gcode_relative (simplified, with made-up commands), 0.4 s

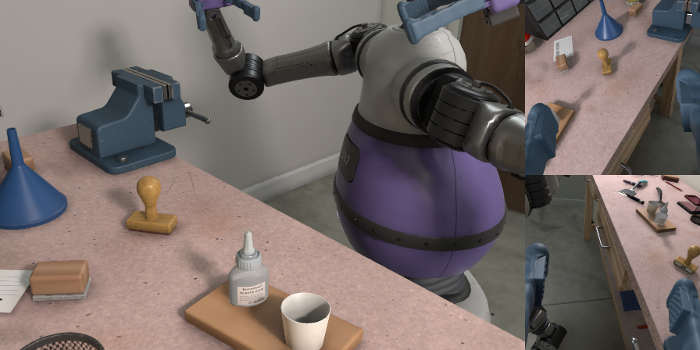R 412 -56 247, -31 91 -27, 95 29 -9, 100. L 205 383 314, 87 -25 -42, -26 -97 3, 100. Camera 489 1107 447, -11 -90 -42, -99 12 0

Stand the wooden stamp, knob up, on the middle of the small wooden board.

T2 G91 G1 X6.3 Y1.7 Z-1.8 A0.6 B0.4 C2.5 S100.0
